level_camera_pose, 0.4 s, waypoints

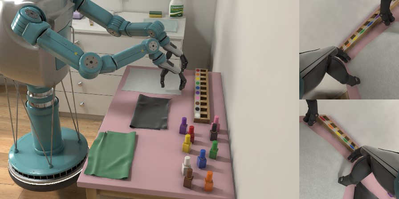R 125 769 1444, 1 100 0, 99 -1 -12, 67, tips 15 6 124, 21 88 125, 4 88 125. L 149 770 1638, 1 100 0, -99 1 13, 67, tips 15 -6 125, 21 -88 125, 4 -88 125. Base. Camera 1560, 1 51 86, 100 -3 0
R531692611501600500599499488067t500500500i500500500m500500500 L537692659501600500401501513067t500500500i500500500m500500500 B500500500

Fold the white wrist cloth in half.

R532696611501600500599499488067t500501500 L537696660500600500401500513067
